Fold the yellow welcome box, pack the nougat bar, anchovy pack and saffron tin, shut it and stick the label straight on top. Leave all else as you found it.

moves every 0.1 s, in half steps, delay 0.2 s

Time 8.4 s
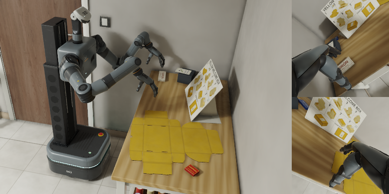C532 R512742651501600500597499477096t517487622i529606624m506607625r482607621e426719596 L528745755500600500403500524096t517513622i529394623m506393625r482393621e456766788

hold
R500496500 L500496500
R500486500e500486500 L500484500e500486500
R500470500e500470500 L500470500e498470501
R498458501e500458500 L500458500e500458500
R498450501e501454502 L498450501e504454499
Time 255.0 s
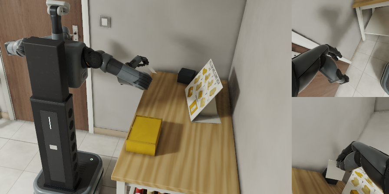C532 R506731729567553552542415532000t517541623i524553624m506558624r486559621e504707619 L376741750485597482437477426067t517495624i527412625m506412625r484411621e284708712

B497500474
R502498493 B496500467
L502500499 B496500461
Ri500496498m500500501 B495500455
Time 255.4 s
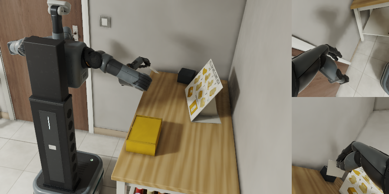C532 R512732721570553548543415530000t517541623i524553624m506558624r486559621e503707609 L382741750484597482433476429067t517495624i527412625m506412625r484411621e289708718

L503500500 B494500449
B493500444
R499498496t501503499i500497499 B493500439
Rt501502499i500498499m500499499 B492500434
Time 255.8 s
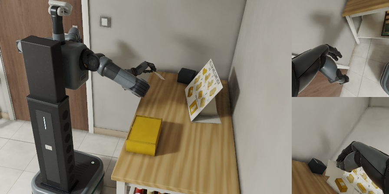C532 R523732699576553538547415524000t517541623i524553624m506558625r486559621e498706588 L399741746482597485424476439067t517495624i527412625m506412625r484411621e303708728

R500500500 B492501429
L500500500 B491501425
R500500497 B491501422
B490501420
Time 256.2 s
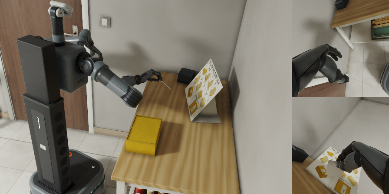C532 R533732666582553522551415514000t517541623i524554624m506558625r486559621e485706561 L421741737479597489413476456067t517495624i527412625m506412625r484411621e324708739

B490501418
B490501416
B490501416
B490501416
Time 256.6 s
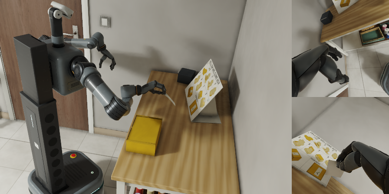C532 R535732618585553498553415499000t517541623i524554624m506558625r486559621e463706533 L447741717477597495405476481067t517495624i527412625m506412625r484411621e351708745

B490501415
B491501417
R500500500500502500500 B491501419
B491501423
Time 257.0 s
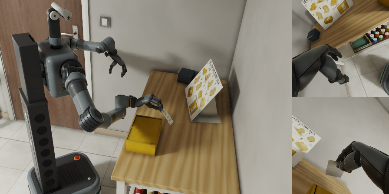C532 R527732580582553480551415488000t517541623i524554624m506558625r486559621e435706511 L463741696476597501403476503067t517495624i527412625m506412625r484411621e380708744

B491501425
R498498501 B491501429
B492501434
B493501438
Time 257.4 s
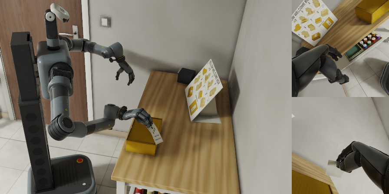C532 R510732543575553460547415475000t517541623i524554624m506558625r486559621e405707498 L475741671477597506406476526067t517495624i527412625m506412625r484411621e404708738

B494501444
R501500502 B494501449
B494501455
B495501461
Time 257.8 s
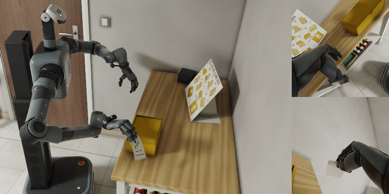C532 R489732516566553446541415467000t517541623i524554624m506558625r486559621e381707493 L480741648479597511413476544067t517495624i527412625m506412625r484411621e422708729

L500500503 B497501468
R501500502 B498501475
R502500503 B498501482
B498501489
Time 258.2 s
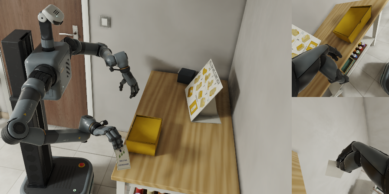C532 R477732505560553440538415463000t517541623i524554624m506558625r486559621e366707492 L481741637480597513418476552067t517495624i527412625m506412625r484411621e431708722

R501498502500498500500 L498498501
R501500502
hold
L501502502
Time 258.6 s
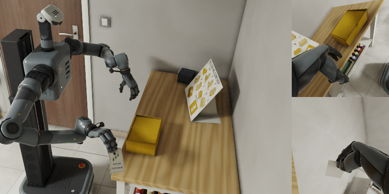C532 R473731502559553439537415462000t517541623i524554624m506558625r486559621e363707492 L481741634480597513419476554067t517495624i527412625m506412625r484411621e433708721

hold
hold
R501500504500498500500 L502500496500502500500m500501500r500501500 B500500500
R512498529502488499500 L524500476498514501500t500495500i499506500m500506500r501506500
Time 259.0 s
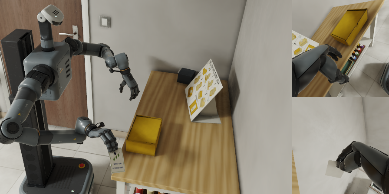C532 R474732502559553439537415462000t517541623i524554624m506558625r486559621e364707492 L481741634480597513419476554067t517495624i527412625m506412625r484411621e433708721

R526496556505476496500 L548498452496526501500t500489500i499512500m500512500r501512500
R537496576505468493500 L565496434494534502500t500489500i499512500m500512500r501512500
R540498586505464493500e523512500 L573498427494538502500t500490500i499506500m500506500r500505500
R540496590505460493500t501503499i500497499e528508501 L576496422493542501500t500498500i500505500m500505500r500505500
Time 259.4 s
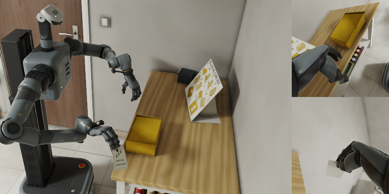C532 R479731513569553450540415466000t517541623i524554624m506558625r486559621e366709492 L490741625481597514430477567048t517486624i526422625m506422625r485422621e440708713

R540496590507460492500t501504499i500496499e527512502 L576496422493542501500t500498500
R540496590508460494500t501505499m500499500e529516505 L575496423491540502500t500501500i500501500m500501500
R543496591506458495500t501506499i500495499e532518505 L572498426491540502500t500495499i500503499m500502499r500501500
R543496591505458493500t501507498i500495498m500498499r500499500e536518507 L560498437493534501500t500498500i500501500m500500499
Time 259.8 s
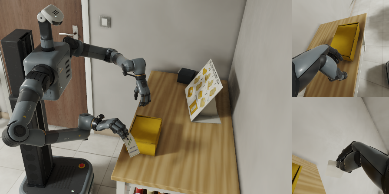C532 R487730531581551471544414474000t517541623i524553624m506558625r486559621e372713493 L505741611484597515451479584040t517483624i526426625m506426625r485426621e452705693

R543496591507460492500e540520509 L544498453494524499500t500496500i500503500m500502500
R542496592508460494500i500494498m500497499e544520511 L524498476496514498500t500499500i500499500m500499500
R539496589506460495500e546518513 L508500494i500499500
R534496575505466496500e540514512 Lt500501500m500499500
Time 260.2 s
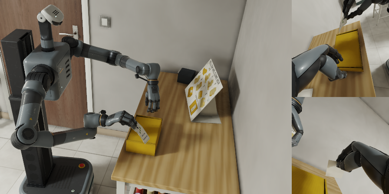C532 R497729551588547498546413483000t517542623i524553624m506558625r486558621e381718495 L516741598486598514471482594035t517479624i526428625m506427625r485426621e457701678

R525498554503476498500t501507498e531510511
R513500530502486499500
hold
Rt501506498i500495498m500499500
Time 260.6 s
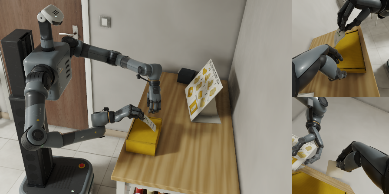C532 R504729566588544518546412491000t517541623i524553624m506557625r486558621e388720498 L517741598487598514472483594037t517480624i526427625m506426625r485426621e457701678

Rt501505498i500496498
R500502497502500499500
R499512496510504497500
R498524494521510494500
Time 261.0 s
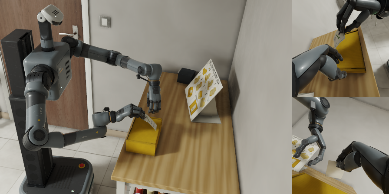C532 R504729566588544519546412491000t517541623i524553624m506558625r486558621e388720498 L517741598487598514472483594037t517480624i526427625m506426625r485426621e457701678

R498528494523512494500
R499526496519510495500
R499516498512506499500
hold
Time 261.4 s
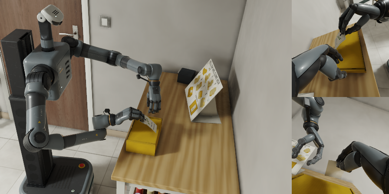C532 R504734565591537519541413474000t517541623i524553624m506558625r486558621e387727502 L517741598487598514472483594037t517480624i526427625m506426625r485426621e457701678

hold
hold
R499502506500506500500
R500508510500510500500
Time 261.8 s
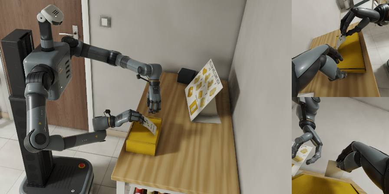C532 R504735565591537518541413472000t517541623i524553624m506558625r486558621e386728503 L517741598487598514472483594037t517480624i526427625m506426625r485426621e457701678

R496516508
R490522503 L499500496
R484526502 L498502471
R481528502 L498504443
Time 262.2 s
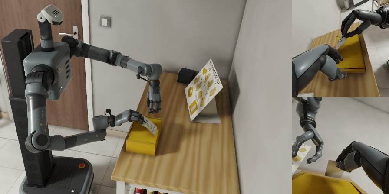C532 R503737566592537514540413470000t517541623i524553624m506558625r486558621e386731505 L517741598487598514472483594037t517480624i526427625m506426625r485426621e457701678

R484528502501500502500 L498506423
R486528501501500504500 L496508411500498500500
R488524501502500506500 L495508407
R491520502502498506500 L496512411
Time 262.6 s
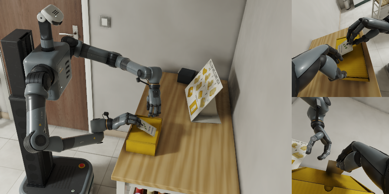C532 R500743566591538514540414470000t517541623i524553624m506558625r486558621e384733506 L516742585486598514472482594037t517480624i526427625m506426625r485426621e458699664

R494512502501498504500e501496494 L497530441
Re502496496 L499546470
L502544493
L503532500
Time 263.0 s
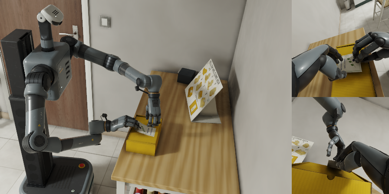C532 R498747566590541516544415469000t517541623i524553624m506558625r486558621e383732506 L516748569486598514471482594037t517480624i526427625m506426625r485426621e456698650

L500526500
L499520498
L498516501
hold
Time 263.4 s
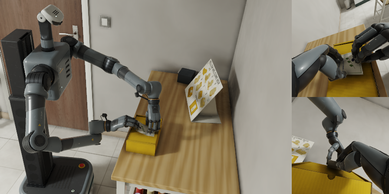C532 R498747567590541515544415469000t517541623i524553624m506558625r486558621e383732506 L516753569487598514471483594036t517480624i526427624m506428623r485427621e455700649

Ri500495499m500498499 Lm500497502
Rt502504499i500496499
Rt500501500i500502500m500502500r500502500 Lm500496502r500498501
Rt500501500i500502500 Li500498501m500495503
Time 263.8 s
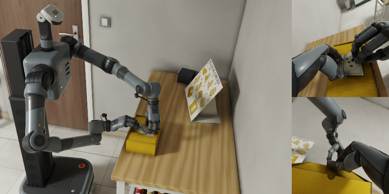C532 R498747567590541516544415469000t517541623i524553624m506558625r486558621e383732506 L516753569488598513471484594035t517480624i526428624m506429623r485427621e455700649

R502500499t500501500
Ri500502500m500502500r500502500 Lm500494503
Ri500502500m500502500r500502500
Ri500502500m500502500 Li500498500m500494503r500498500
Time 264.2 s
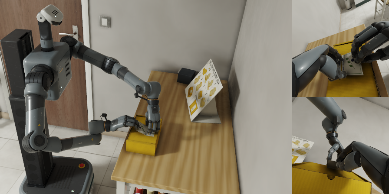C532 R498747567590541516544415470000t517541623i524555624m506559625r486560621e383732506 L516753569488598513471484594035t517480624i526427625m506429624r485427621e455700649

Ri500502500m500502500r500502500 Lm500493503
Ri500502500m500502500r500502500
Ri500502500m500502500 Li500498500m500492503
Ri500502500m500502500r500502500
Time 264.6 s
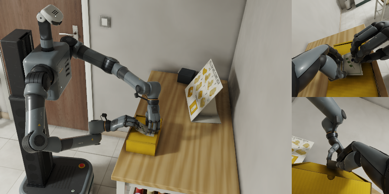C532 R498747567590541516544415470002t517541623i524558624m506562625r486563621e383732506 L516753569488598513471484594036t517480624i526427625m506429624r485426621e455700649

Ri500502500m500502500r500502500
Ri500502500m500502500r500502500 Lm500491503
Ri500502500m500502500r500503500
Ri500502500m500503500 Li500499500m500490504
Ri500502500r500503500
